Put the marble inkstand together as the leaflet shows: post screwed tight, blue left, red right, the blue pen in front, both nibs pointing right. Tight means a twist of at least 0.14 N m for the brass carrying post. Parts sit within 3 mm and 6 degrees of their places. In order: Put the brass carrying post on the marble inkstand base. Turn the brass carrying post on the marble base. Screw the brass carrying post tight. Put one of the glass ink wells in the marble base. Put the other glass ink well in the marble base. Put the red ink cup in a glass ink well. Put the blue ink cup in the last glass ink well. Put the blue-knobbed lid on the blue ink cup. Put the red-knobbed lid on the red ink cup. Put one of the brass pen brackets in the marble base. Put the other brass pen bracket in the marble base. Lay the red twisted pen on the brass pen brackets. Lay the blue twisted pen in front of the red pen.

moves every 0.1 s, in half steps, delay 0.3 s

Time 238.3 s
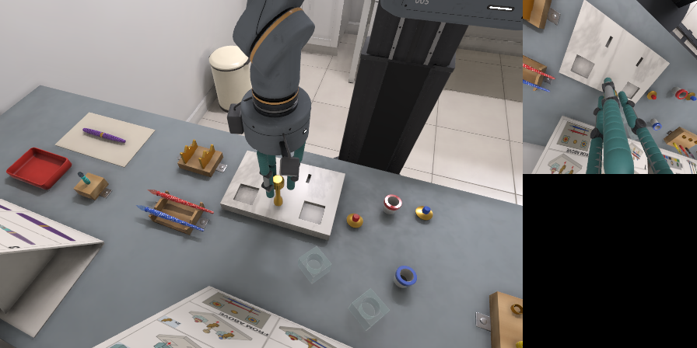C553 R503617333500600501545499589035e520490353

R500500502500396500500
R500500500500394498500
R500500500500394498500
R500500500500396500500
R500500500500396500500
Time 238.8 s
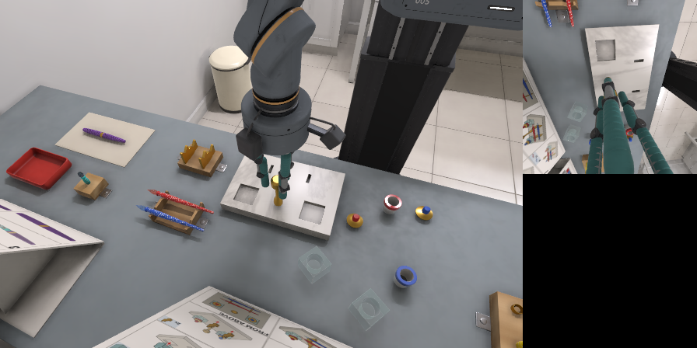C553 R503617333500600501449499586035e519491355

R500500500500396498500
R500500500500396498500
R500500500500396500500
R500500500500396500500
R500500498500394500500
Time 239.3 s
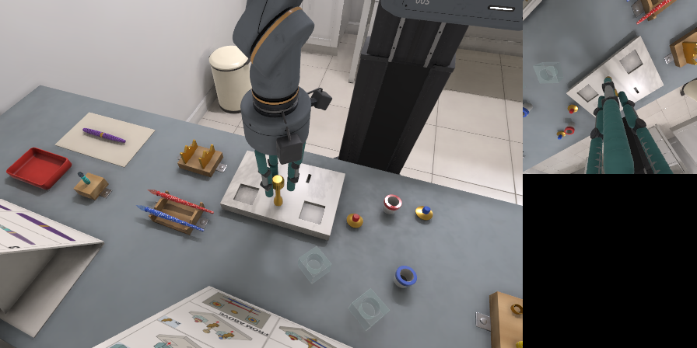C553 R504617333501600501400501505035e519492356

R498500500500396500500e499508510
R500500500500396500500
R500500500500396498500
R500500500500396498500
R500500500500396500500
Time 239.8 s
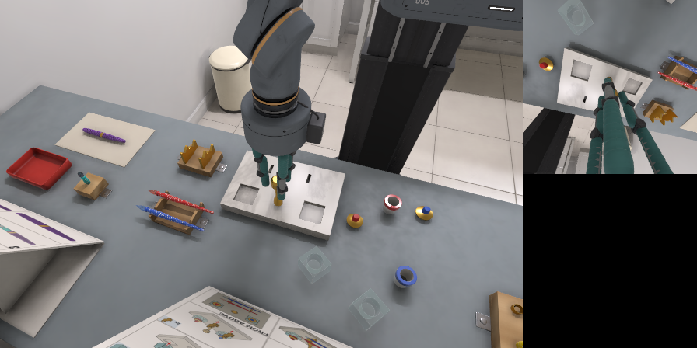C553 R503617333500600501441500419035e519492358

R500500500500394500500
R500500500500394500500
R500500500500404500500
R500500500500442500500
R500500500500480500500
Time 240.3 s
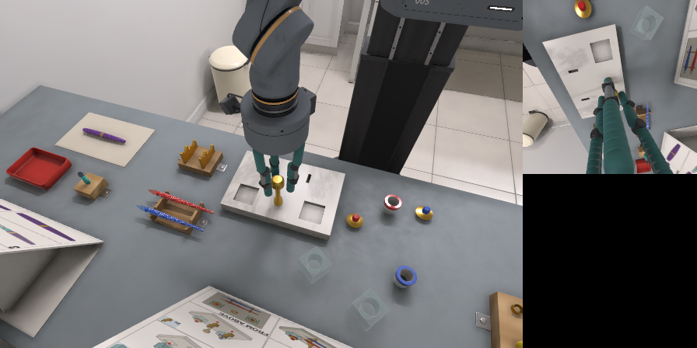C553 R503617333500600501536501407035e519493359

hold
R500500500500500500482
hold
hold
hold
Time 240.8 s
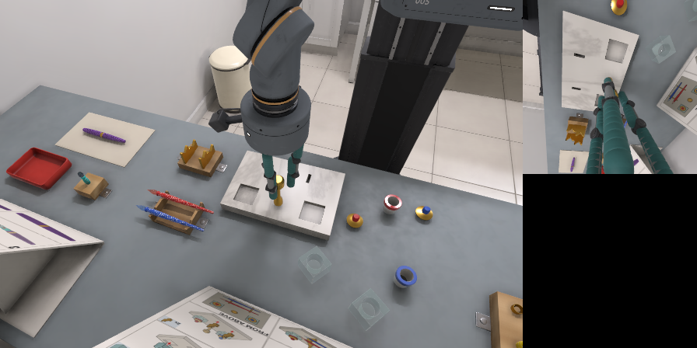C553 R503617333500600501560500420034e520493360

hold
hold
R500500502500508500500
R500500502500544500500
R500500500500584500500
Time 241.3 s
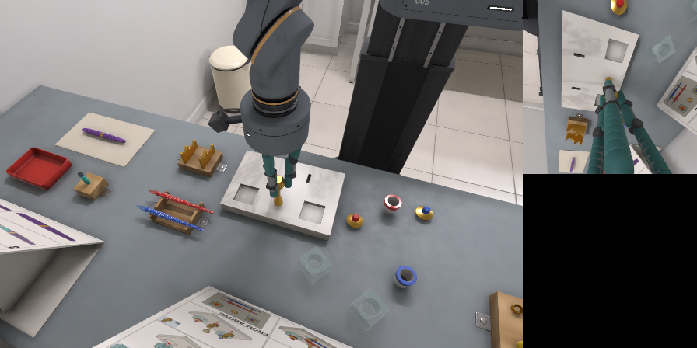C553 R503617333500600501560500420025e520493360

R500500500500600500500
R500500500500604500500
R500500502500604500500
R500500502500606500500
R500500502500604500500
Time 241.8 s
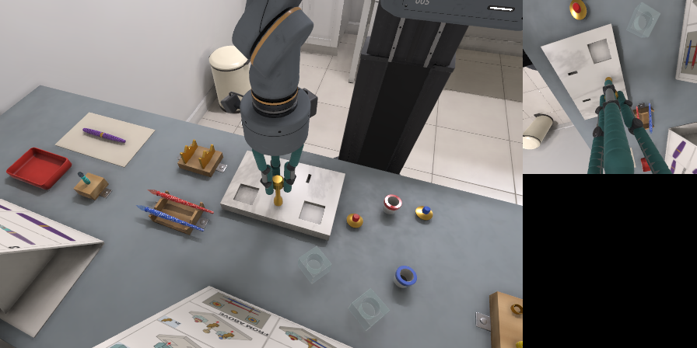C553 R503617333500600501492501400024e519493359

R500500502500606500500e500498500
R500500502500604500500
R500500502500602500500
R500500502502604500500
R502500502502606500500
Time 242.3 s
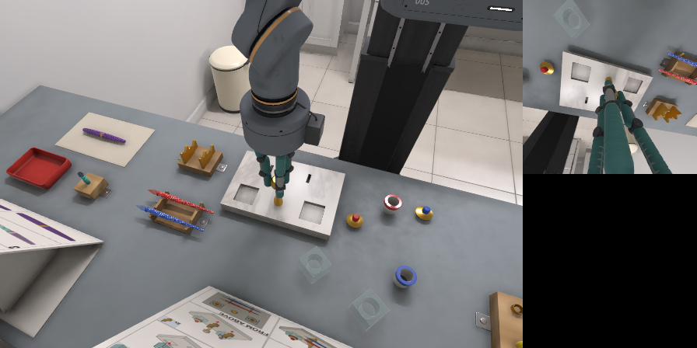C553 R503617333501600500412501453024e519492358

R502500502500606502500
R502500502500604500500
R500500502500604500500
R502500502502604500500
R502500502500604500500
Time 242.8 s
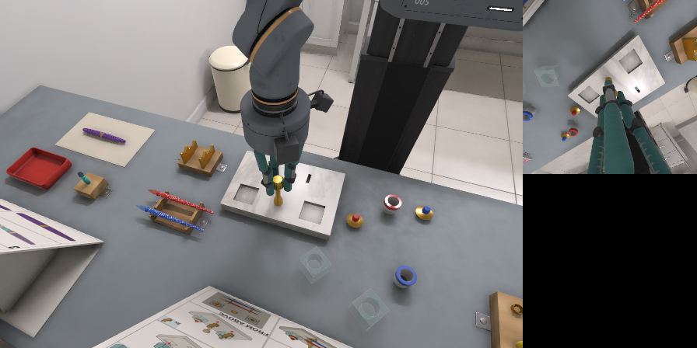C553 R503617333500600500412500548024e519491356

R502500502500604500500e500500500
R502500502500604500500
R502498502500606500500
R502498502500606500500
R502498502500604500500
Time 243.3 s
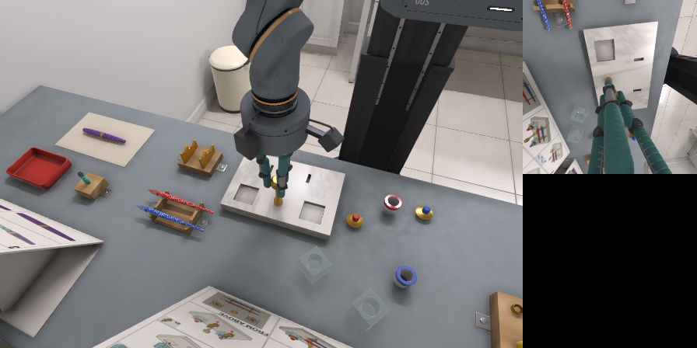C553 R503617333500600500492500600024e519491355

R502498502500604500500
R502498502500604500500
R502498502502604500500
R502498502502604500500
R502498502500604500500
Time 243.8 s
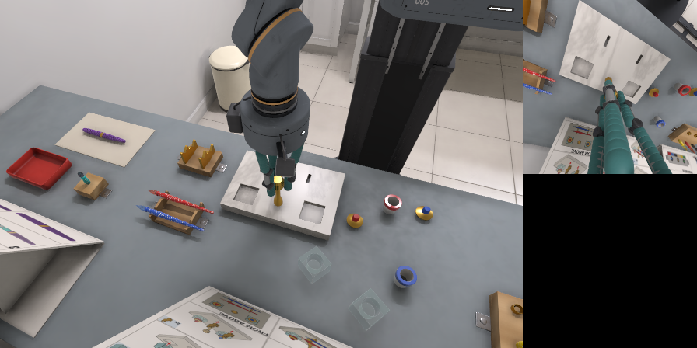C553 R503617333500600500579500561024e520490353

R502498502500606500500
R502498502502606500500
R502498502502596500500
R502498502500560500500
hold
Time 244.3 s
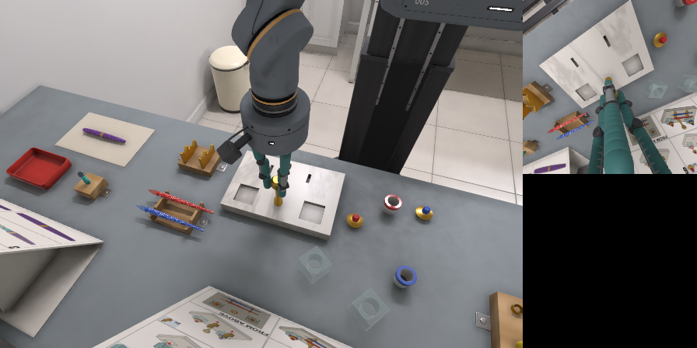C553 R503617333500600500594500467024e521490351

hold
hold
R502498502502500500510
hold
R500498502500498500500
hold
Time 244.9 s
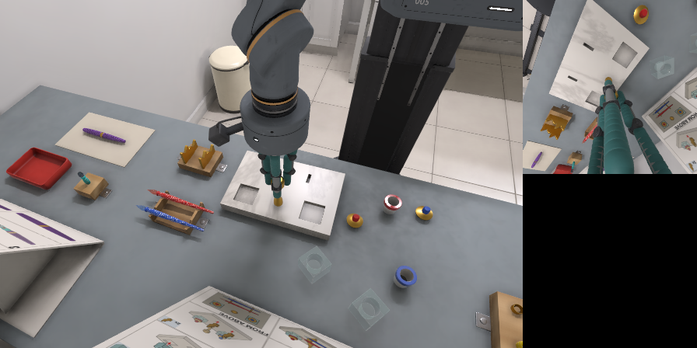C553 R503617333500600500582500443024e521490351

R498500498500476500500
R500500496500434500500
R500500498500404500500
R500500500500396500500
R500500500500396500500
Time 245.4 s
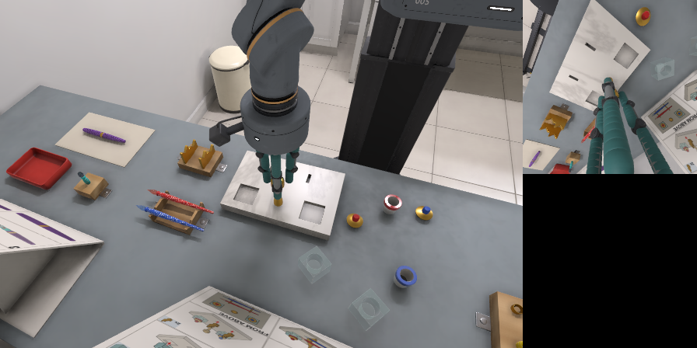C553 R503617333500600501589500455035e521490351

R500500500500396498500e493502513
R500500500500396498500
R500500502500396498500
R500500500500396498500
R500500498500398500500
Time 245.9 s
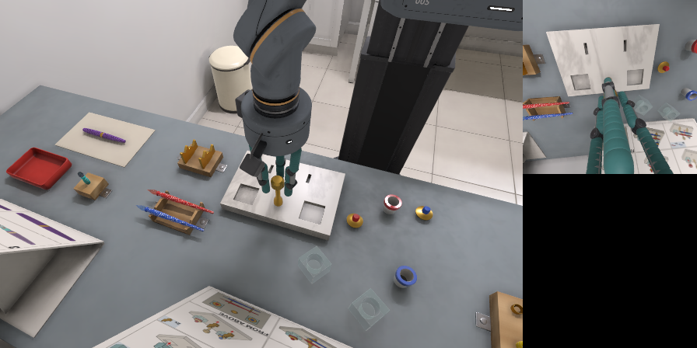C553 R503617333500600501587499549035e520490353

R500500500498396500500
R500500502500394498500
R500500500500396498500
R500500498500398498500
R500500500500396500500
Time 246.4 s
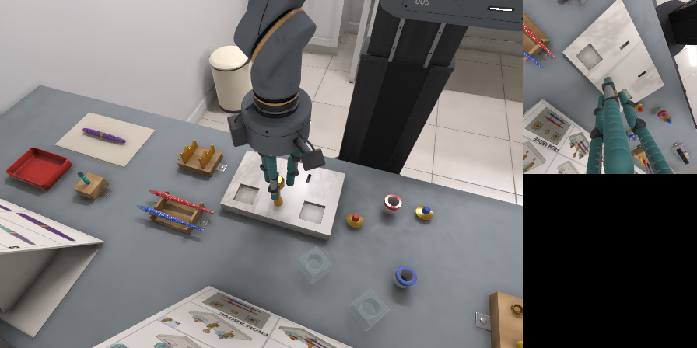C553 R503617333500600501506499600035e520491354

R500500500500396500500
R500500502500396498500
R500500500500398498500
R500500500500394500500
R500500500500396500500
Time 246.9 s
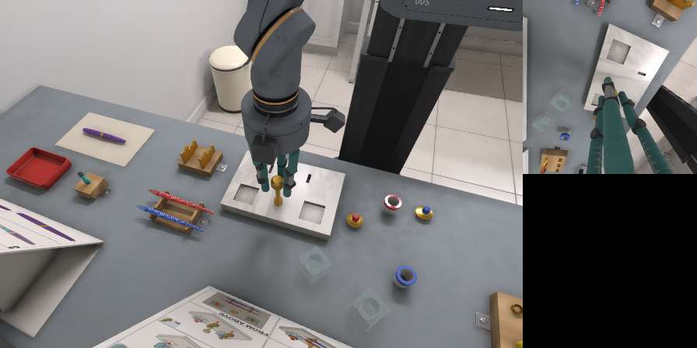C553 R503617333500600501420500560035e519491356

R500500500500396500500
R500500500500396500500
R500500500500396500500
R500500500502396498500
R500500500502396498500
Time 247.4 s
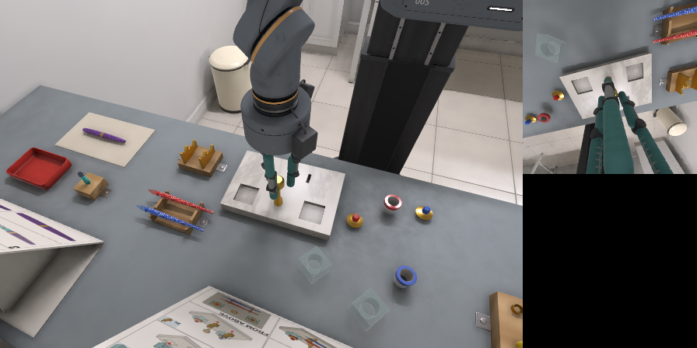C553 R503617333500600500406500466035e519492357

R500500500500396500500
R500500500500396500500
R500500500500396500500
R500500500500396500500
R500500500500394498500e499506512
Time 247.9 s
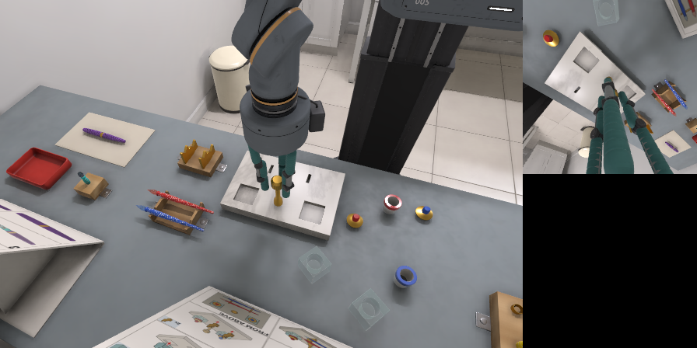C553 R504617333500600501477501403035e520493358

R500500500500418498500
R500500502500462500500
R500500498
hold
R498500500500500500482
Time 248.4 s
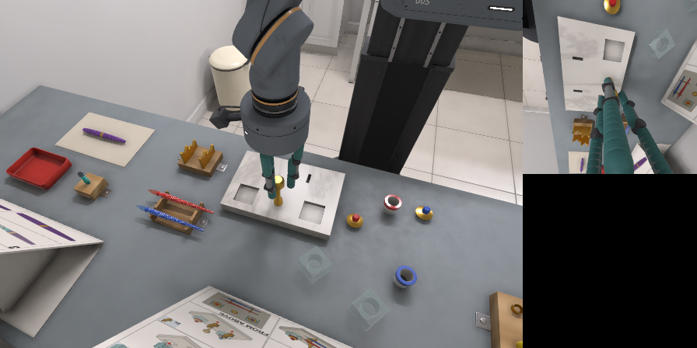C553 R503617333501600501559501419035e520494360

hold
hold
hold
hold
hold
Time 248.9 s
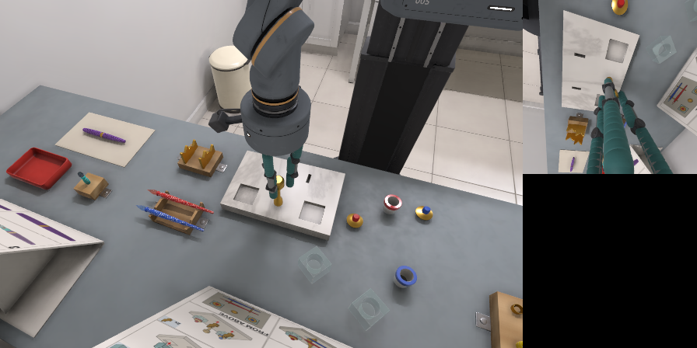C553 R503617333500600501560501420026e520494360

hold
hold
R500500502500524500500
R500500502500566500500
R500500500500596500500
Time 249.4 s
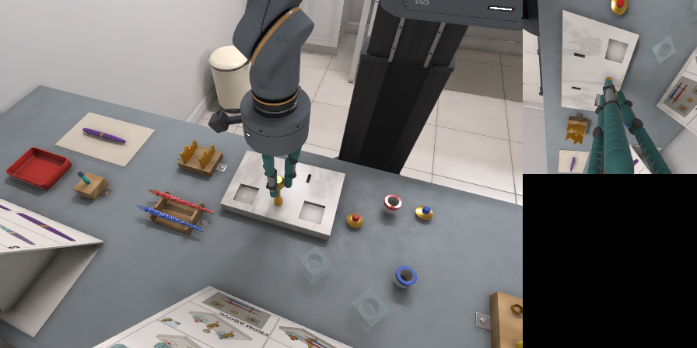C553 R503617333500600501560501420025e520494360

R500500502500606500500
R500500502500606500500
R500500502500604502500
R500500502500604502500
R500500502500606500500
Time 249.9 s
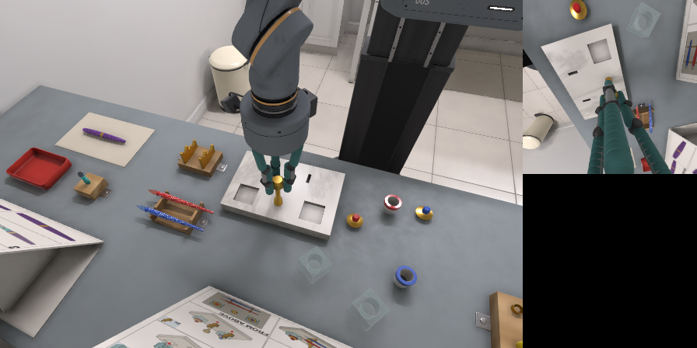C553 R503617333501600501491501400024e519493359

R500500502500604500500
R500500502500602500500
R502500502500604500500
R502500502500606500500
R502500502500604500500
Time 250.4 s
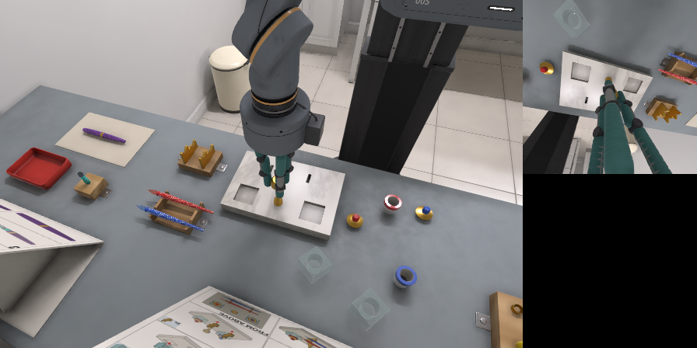C553 R503617333500600501412501453024e519492357

R500500502500602500500
R502500502500604500500
R502500502500606500500
R502500502502606500500e502500500
R502500502502602500500
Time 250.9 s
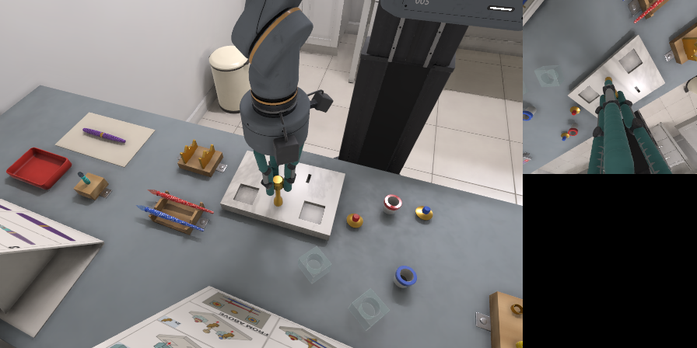C553 R503617333501600500412500547024e519491356

R502500502500602500500
R502500502500606500500
R502498502500606500500
R502498502500606500500
R502498502502604500500
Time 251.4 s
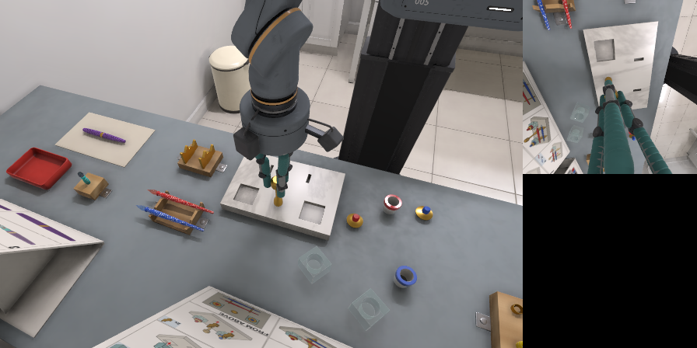C553 R503617333500600500492500600024e519491355

R502498502502604500500
R502498502500604502500
R502498502502604500500
R502498502502604500500
R502498502500604500500
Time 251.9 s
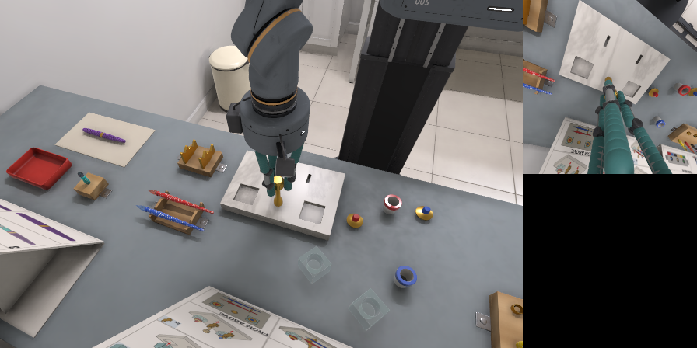C553 R503617333500600500579500561024e520490353

R502498502500606500500
R502498502502604500500
R500498502502582500500
R500498502500540500500
hold
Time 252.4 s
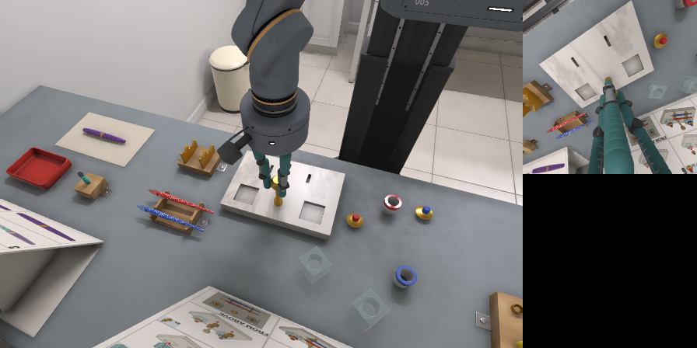C553 R503617333500600500595500467024e521490351

hold
R502498502502498500510
hold
R500498502500500500500
hold
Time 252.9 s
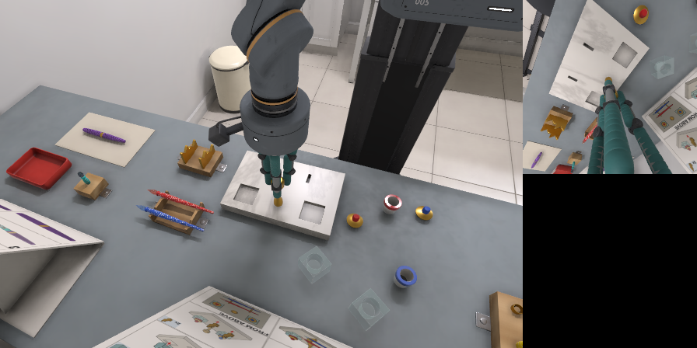C553 R503617333500600500582500443024e521490351

R498500498500492500500
R500500498500456500500
R500500498500416500500
R500500500500398500500
R500500500500396500500
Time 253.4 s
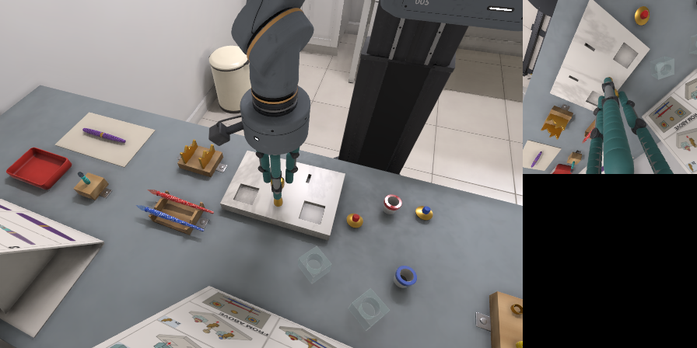C553 R503617333500600501586500448035e521490351

R500500500500394500500
R500500500500396498500e493502513
R500500500500396498500
R500500502500396498500
R500500498500394498500
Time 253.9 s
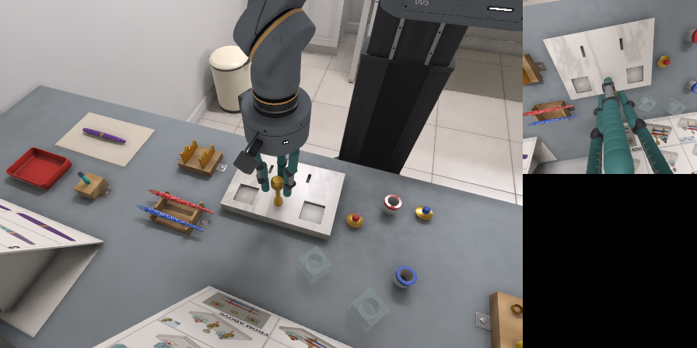C553 R503617333500600501591500540035e520490353

R500500498500396500500
R500500500500396500500
R500500502500396498500
R500500502500396498500
R500500500500396498500
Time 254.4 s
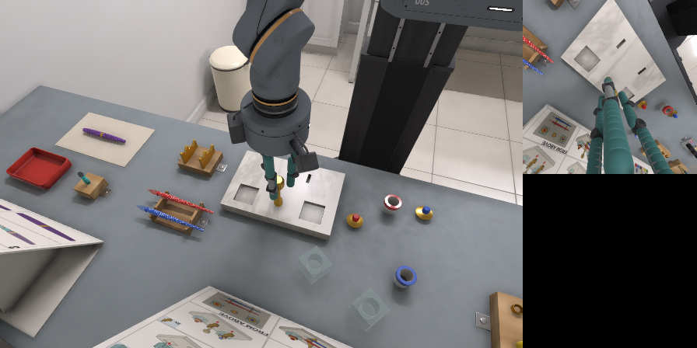C553 R503617333500600501516499599035e520491354

R500500500500396498500
R500500500500396498500
R500500500500396500500
R500500500500396500500
R500500500500396500500
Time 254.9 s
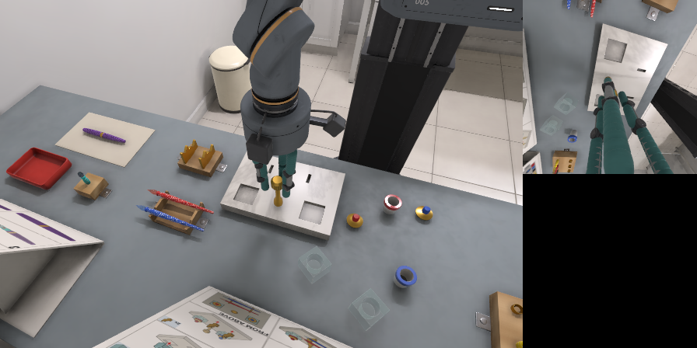C553 R503617333500600501426500568035e519491356

R500500500500394498500
R500500500500396498500
R500500500500396500500
R500500500500396500500
R500500500500396500500
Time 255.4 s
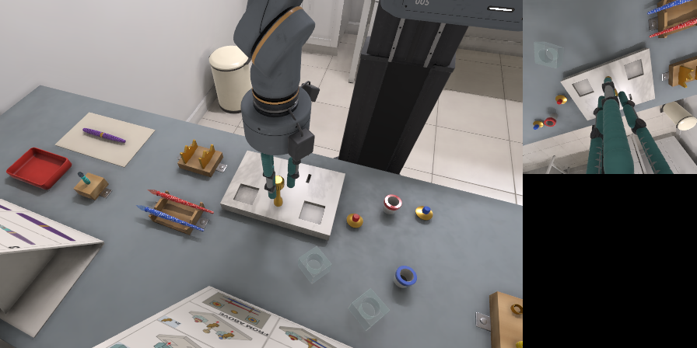C553 R503617333500600501403501475035e519492357

R500500500500396500500
R500500498500396500500
R500500498500396500500
R500500500500394500500
R500500502500396498500e497506508
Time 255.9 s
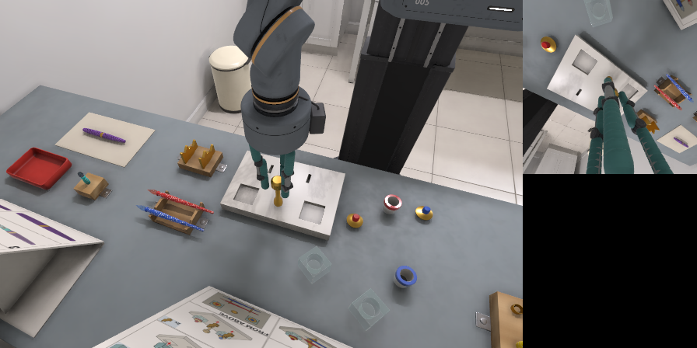C553 R503617333500600500468500405035e520492358

R500500502502404500500
R500500500500442500500
R500500498500480500500
hold
R500500500500500500482
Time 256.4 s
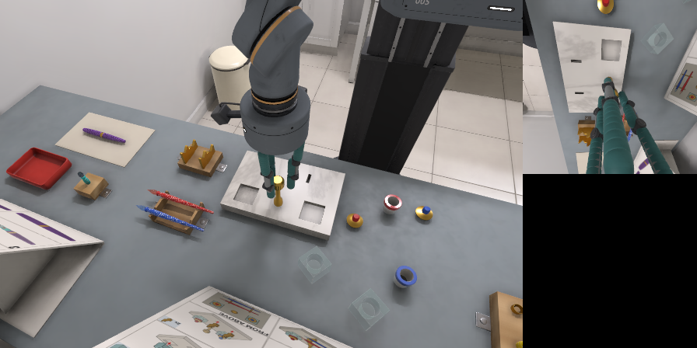C553 R504617333500600501556501417035e520493360

hold
hold
hold
hold
hold
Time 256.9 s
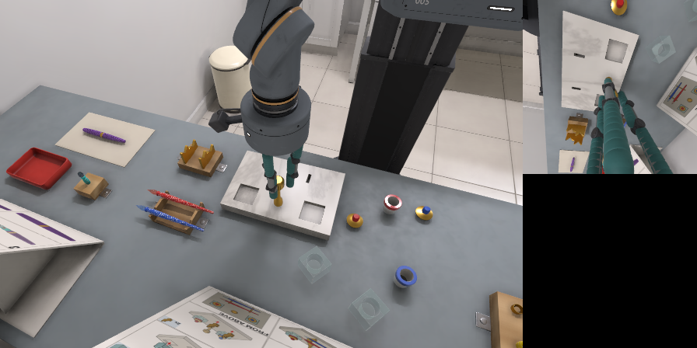C553 R503617333500600501560501420026e520493360

hold
hold
R500500502500508500500
R500500502500544500500
R500500502500584500500
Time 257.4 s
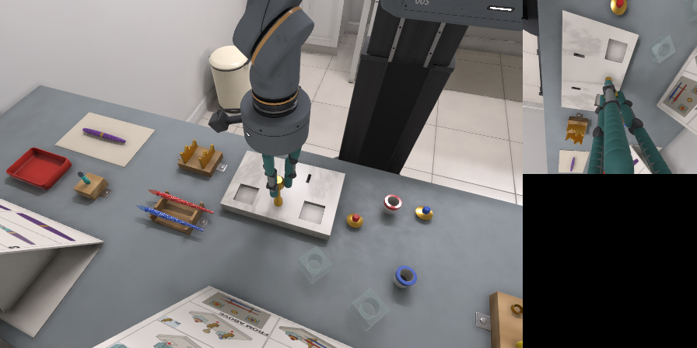C553 R503617333500600501560501420025e520493360

R500500502500600500500
R500500502500604500500
R502500502500606500500
R500500502500604500500e500500502
R500500502500604500500
